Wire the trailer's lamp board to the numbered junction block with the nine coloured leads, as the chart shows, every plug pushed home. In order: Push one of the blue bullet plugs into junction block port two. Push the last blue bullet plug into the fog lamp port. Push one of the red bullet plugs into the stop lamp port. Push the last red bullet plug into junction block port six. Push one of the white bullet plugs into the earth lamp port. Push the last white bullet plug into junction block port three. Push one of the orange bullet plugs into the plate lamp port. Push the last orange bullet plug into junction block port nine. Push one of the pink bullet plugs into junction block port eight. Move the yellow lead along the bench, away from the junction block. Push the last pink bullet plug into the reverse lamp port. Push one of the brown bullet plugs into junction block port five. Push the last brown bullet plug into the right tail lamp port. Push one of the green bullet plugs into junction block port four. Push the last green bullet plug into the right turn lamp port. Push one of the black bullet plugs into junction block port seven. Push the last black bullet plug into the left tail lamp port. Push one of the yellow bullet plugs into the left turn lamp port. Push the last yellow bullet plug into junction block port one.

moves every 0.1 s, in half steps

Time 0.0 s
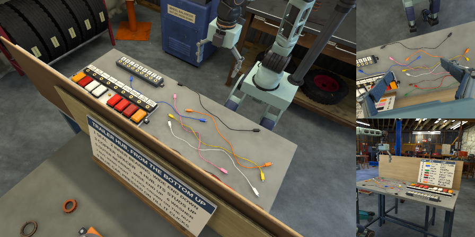C554 R539634412500600500583500444138e615574455

hold
B502498500
B508491500
B516483500
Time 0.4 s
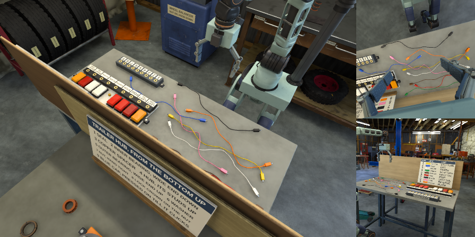C554 R536634411500600500583500444138e613574455

B523476500
B527472500
B528471500
B526473500
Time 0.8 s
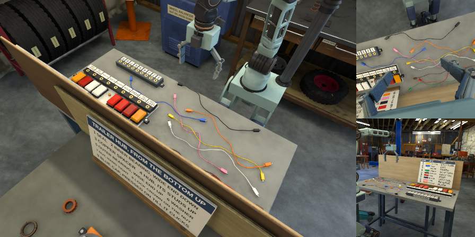C554 R519634408500600500583500444138e597574452

B522477500
B516483500
B508492500
hold
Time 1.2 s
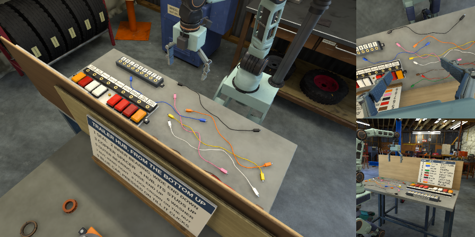C554 R510634407500600500583499444138e586574450

hold
hold
hold
hold
R482500512506496499460
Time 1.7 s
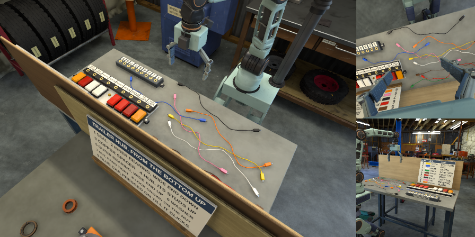C554 R511634407500600500583500444138e587574451

R462502527509492497460
R441508540515488496460
R430514549518486495460
R426528552519484496460
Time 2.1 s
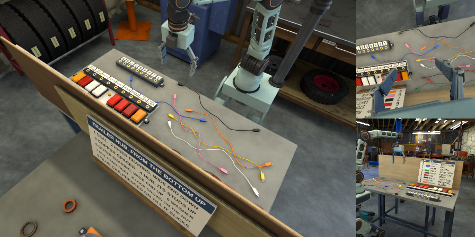C554 R499635415503599510587502451106e577577443

R425540553522484496460
R425546553522482496460
R425552551522482496460
R428556550522482496465
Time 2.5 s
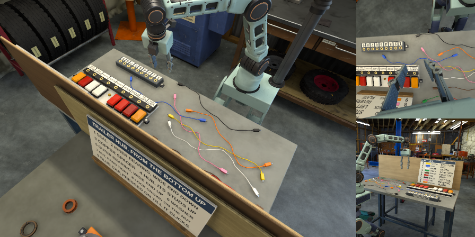C554 R483645427505596526593505464048e563584435

R430556549522482496500
R430556549521482497500
R428558550521482497500
R431558548521482497500
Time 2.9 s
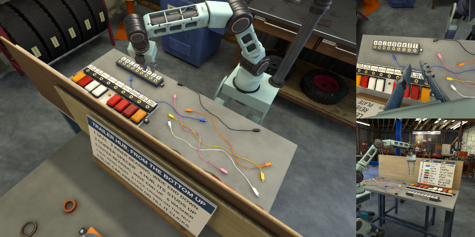C554 R467658438504591542597506478028e549593430

R431562548522482496500
R433562546522482496500
R436564544521482497500
R440568542521482497500
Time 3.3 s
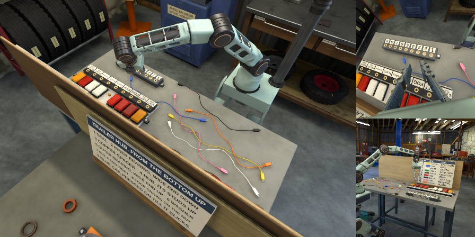C554 R452672449501582557600504492028e537605427

R441572540521480497500
R450574534519482496500
R460570526518484498500
R469558518514488500500
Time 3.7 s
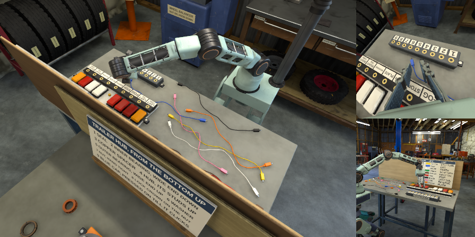C554 R441688457496573568600501505028e528618424

R479544513510490500500
R491522506
hold
hold
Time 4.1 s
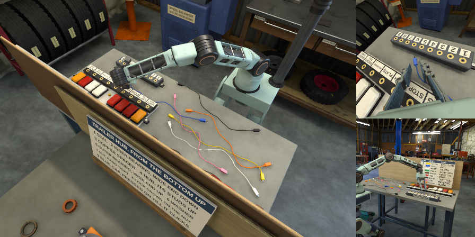C554 R439694458493570571600500509028e527622422

R500500500500500500500
hold
R498506506
R496514517
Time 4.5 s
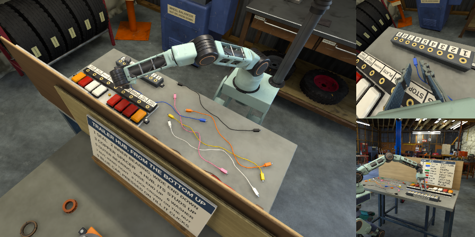C554 R439694459493570571600500509028e526622423

R495522525
R494524527500498500500
R496522524
R497518519
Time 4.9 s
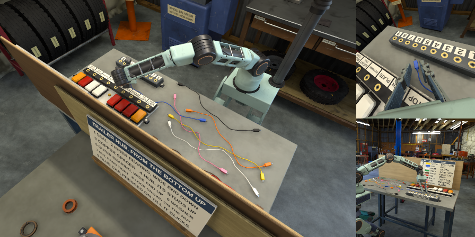C554 R437699464493570571600500510028e525623424

R498512513
hold
hold
hold
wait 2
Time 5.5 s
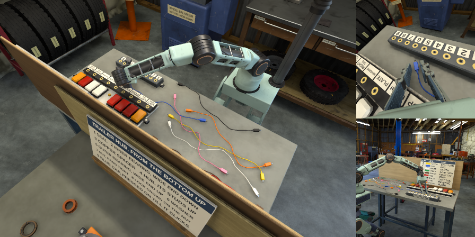C554 R437701466493570571600500510028e525623425

R500504500
R500506500
R500508500
R500506500
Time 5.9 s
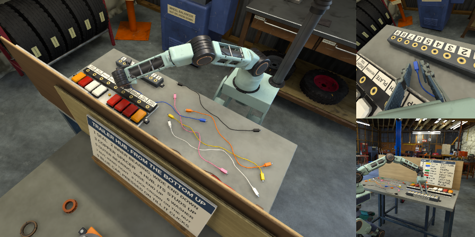C554 R437702466493570571600500510028e524624425

R500500500
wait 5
R501498498
R501494498
hold
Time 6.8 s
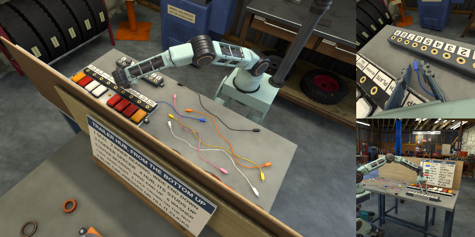C554 R437701466493570571600500510028e525623425

hold
hold
R500500500500500500472
hold
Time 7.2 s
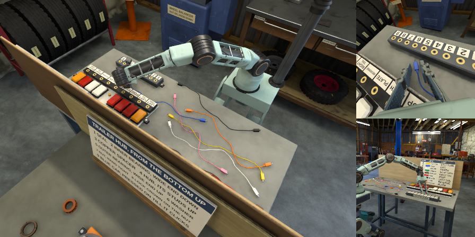C554 R437701466493570571600500510024e525623425

hold
hold
hold
hold
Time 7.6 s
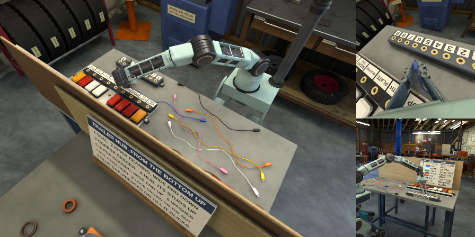C554 R437701466493570571600500510011e525623425

hold
hold
R500482500497502501500
R503466499492504502500
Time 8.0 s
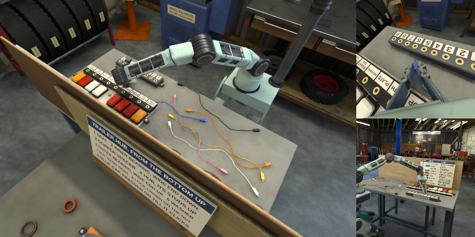C554 R437698465493571570600501509011e525622425

R503456502479506505500
R504456505473510508500
R505452503468512508500
R505452503466512508500
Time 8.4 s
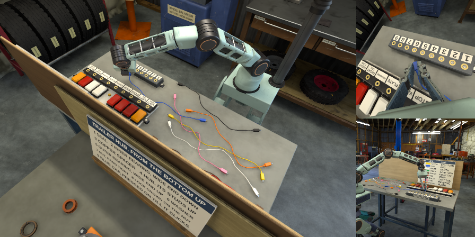C554 R438688466493584555600507501011e528612433

R507452504466512508500
R510450507464514510500
R511454505466514508500
R515454506466512508500
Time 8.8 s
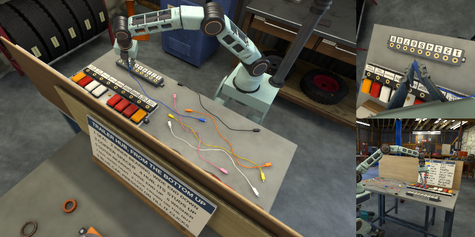C554 R441677467491595531598513488011e533602444

R520458506466512508500
R527460506466512508500
R532466507466512508500
R539472507466514508500
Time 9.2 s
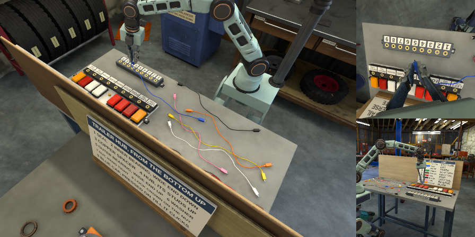C554 R447669469486599507596515475011e542593454

R543478507464514510500
R546486507464512510500
R548492508466512508500
R548496508466512508500
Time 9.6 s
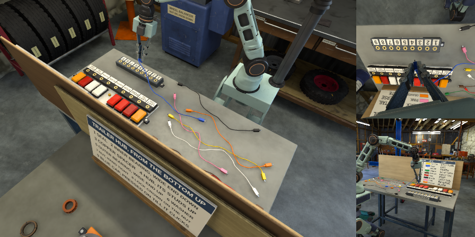C554 R457666470478596482591514462011e555584462

R549502506466512508500
R549510506466512508500
R541524504466512508500
R531534501466512508500
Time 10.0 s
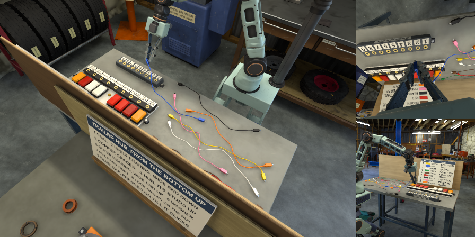C554 R467670471469586460586508451011e565580467

R520544499466512508500
R511548498468512508500
R504550498471510507500
R501546496479508505500
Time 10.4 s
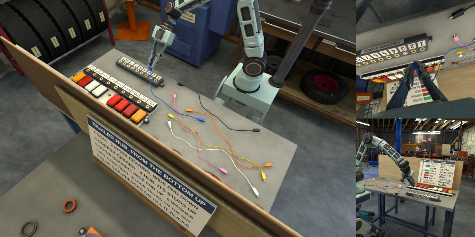C554 R469680471460573445582501442011e562582473

R499542494489504502500
R500536493
R498522496
hold
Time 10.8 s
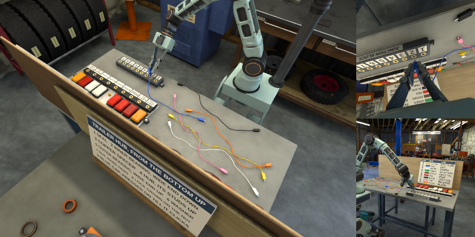C554 R468687470459571443581500442011e558584476

hold
hold
R500502500
R500506500499500502500
R501508503
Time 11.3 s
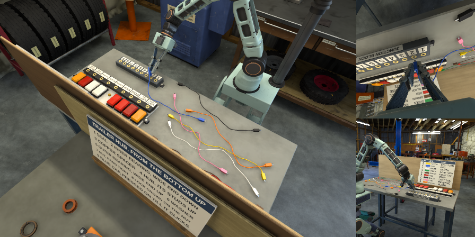C554 R468687470459571443581500442011e558584476

R501510503
R500510500
R500510500
R500510500
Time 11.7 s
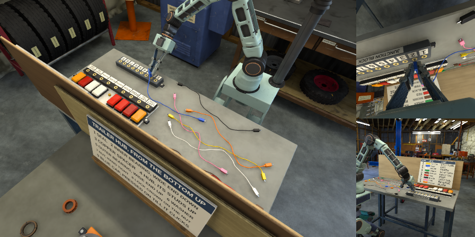C554 R468689470459571443581500442011e557585477

R500512500
R500512500
R502514501499500497500
R503518499501500496500
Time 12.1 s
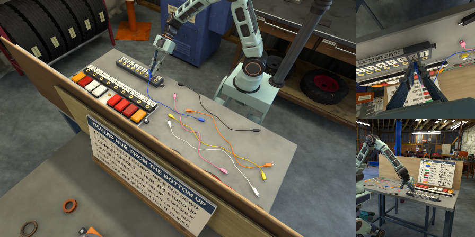C554 R468691470459570442581500442011e556586477

R503520499
R504524498502500494500
R506528499503500492500
R506528499503500492500
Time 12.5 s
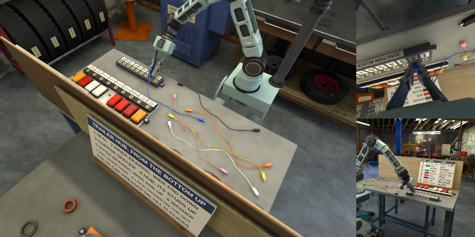C554 R468692470459570442581499441011e555586478

R508530498503500492500
R508534498504500491500
R497502501500500500500
hold
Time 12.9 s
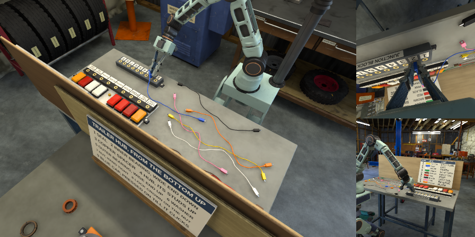C554 R469692470458569441581499441011e555586478

hold
hold
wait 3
R497498501
R497494501
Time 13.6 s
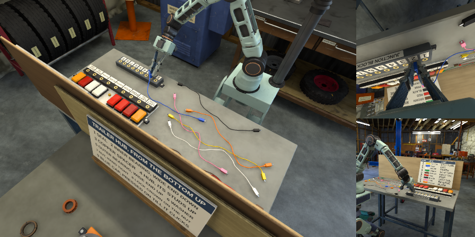C554 R469692470459570441581498441011e555586478

hold
hold
R500500500500500500500
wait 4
R500500500500500500510
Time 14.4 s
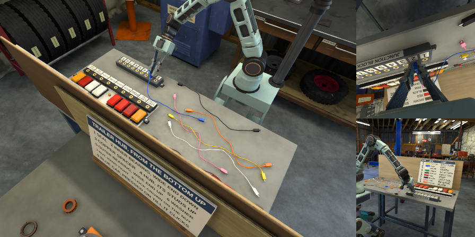C554 R468692470459570442581498441011e555586478

hold
hold
hold
hold
hold
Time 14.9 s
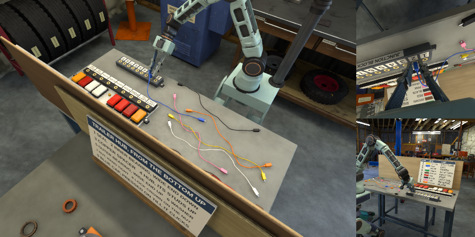C554 R468692470459570442581498441022e555586478

R504478508499500502506
R510452517500502500500
R516436523502504494500
R517432521503508485500
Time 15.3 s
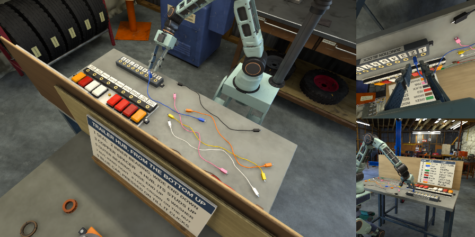C554 R471683473459571442580497440028e560583476

R517434514506514477500
R518436498507516471500
R518448473509516470500
R515462452509516470500
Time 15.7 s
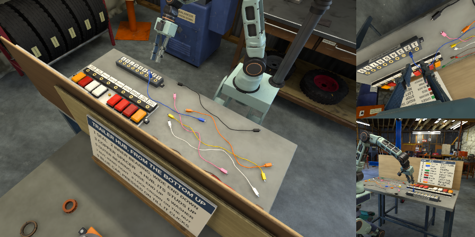C554 R475669472469581451571485431028e568579469

R513478439509518470500
R510488432507518468500
R507496430507518468500
R505500428507518468500
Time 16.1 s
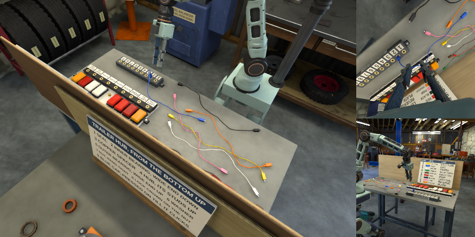C554 R477666458483590459556475421028e570578463

R507504430509518470500
R509506429507518468500
R513506431506516470500
R515506431507516468500
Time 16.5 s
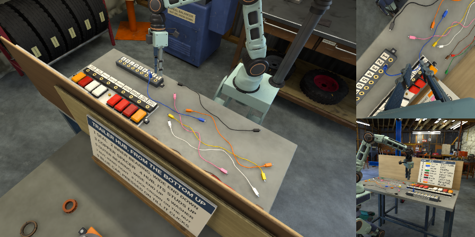C554 R479667442500594466538469413028e564580458

R520506434509518470500
R526508436509518470500
R534508443506518470500
R540508448506518470500
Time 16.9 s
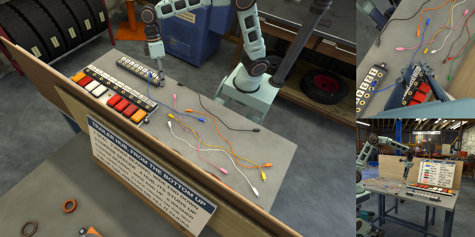C554 R485668429518594471519468407028e558583453

R547510452507518468500
R552510458509518470500
R556510468509518470500
R560510473507516468500
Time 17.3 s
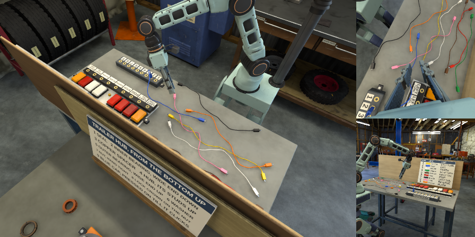C554 R496671419536590474498472404028e555585449

R561514474507516468500
R560520473507518468500
R556526475507518468500
R551532474507518468500
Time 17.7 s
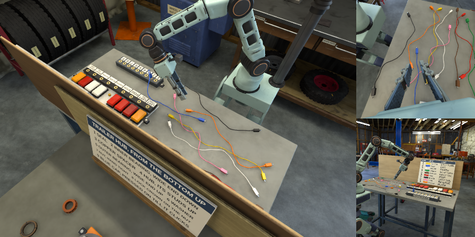C554 R509675414553580472479480404028e553586446

R544542474509518470500
R534550475509516470500
R526554476507516471500
R519552479505514475500
